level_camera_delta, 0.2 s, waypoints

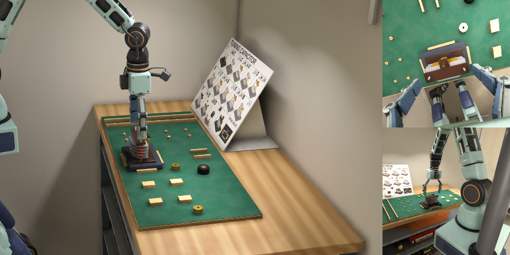R -134 732 1752, 0 100 0, 25 0 -97, 120. Base. Camera 851, 1 38 92, 100 -3 0

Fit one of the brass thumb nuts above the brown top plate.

R511477496500500501460 B500500500
